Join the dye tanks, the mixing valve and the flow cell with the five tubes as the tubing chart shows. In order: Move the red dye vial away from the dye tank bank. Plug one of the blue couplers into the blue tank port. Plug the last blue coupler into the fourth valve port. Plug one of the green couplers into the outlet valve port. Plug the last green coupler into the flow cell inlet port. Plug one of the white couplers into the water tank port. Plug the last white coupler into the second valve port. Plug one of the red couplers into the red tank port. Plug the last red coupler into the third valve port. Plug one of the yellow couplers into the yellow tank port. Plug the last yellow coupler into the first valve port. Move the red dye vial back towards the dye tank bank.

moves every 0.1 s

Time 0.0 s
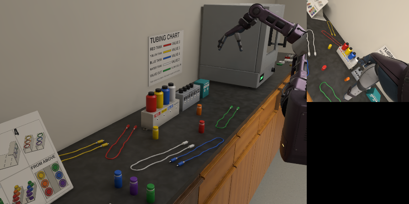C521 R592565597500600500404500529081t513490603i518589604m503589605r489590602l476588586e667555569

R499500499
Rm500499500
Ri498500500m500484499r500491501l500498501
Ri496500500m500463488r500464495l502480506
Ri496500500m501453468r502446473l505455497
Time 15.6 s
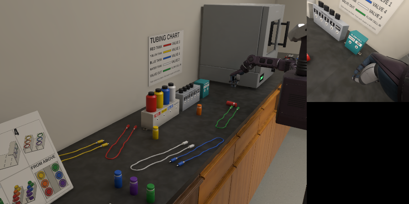C521 R636646712490598482411499546000t513532605i514547606m505536562r492533556l482533550e701601657

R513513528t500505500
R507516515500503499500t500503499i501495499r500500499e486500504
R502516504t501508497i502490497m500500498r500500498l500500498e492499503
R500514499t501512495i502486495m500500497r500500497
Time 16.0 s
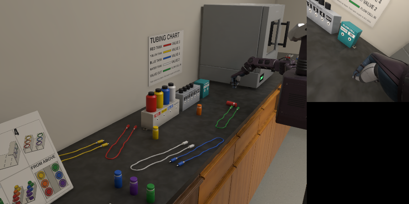C521 R639652720490598482413500549000t513534604i514543606m505536562r492533555l482533550e695602659

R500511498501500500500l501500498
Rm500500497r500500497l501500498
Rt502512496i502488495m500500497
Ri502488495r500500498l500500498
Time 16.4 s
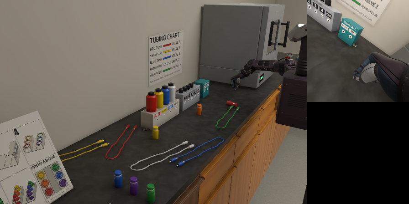C521 R639655720490598483413500549000t512535604i514542605m505536558r492533552l483533547e694603659

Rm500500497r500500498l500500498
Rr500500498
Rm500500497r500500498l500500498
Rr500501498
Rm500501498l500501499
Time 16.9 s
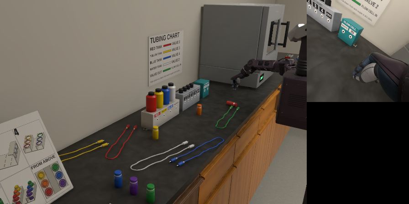C521 R639655720490598483413500549000t512536604i518541605m505537554r492534549l482533544e695603659

Ri499489495
Rt501502499i497500500m500499506
Rt500483503i498519503m499502528r500500501
Rt499465502i500540502m499525547r500498502l501499502
Rt501457499i503540500m499546544r500500504l500499505
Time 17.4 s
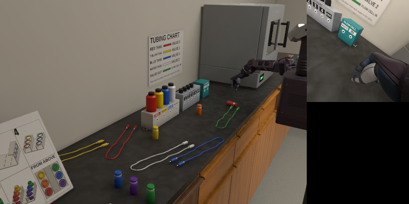C521 R639655720490598483413500549013t512522607i516556608m504538581r492534549l482534544e695603659

Rm501550525r500500504l500500504
Rt502482496i502513497r500500503l500500503
Rt501493498i501509497m501515499
Rm500505499r500500502l500500501
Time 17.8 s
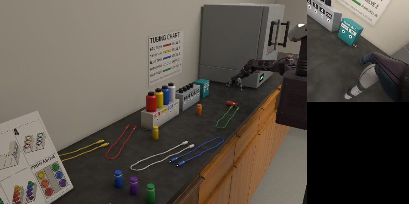C521 R639655720490598483413500549081t513490603i519583606m505587606r492533553l482533549e695603659

Rl500500501
R499497495501498499500t500515501i500492499m500489500r499501502l500500501
R497492489503495498500t500516501i500490500m500488500
R495485481506491497500t500514500m500488500
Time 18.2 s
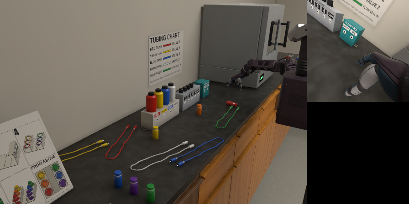C521 R639654718492598484412500547066t513501605i519578606m505581605r492534555l482533550e696602659

R492479473509487497500t500509500i500491499m500488500
R489477468511485496500t500505500i500498500m500496500
R486479466511484496500i500498500m500497500
R482483467511483497500t500504500i500499500m500499500
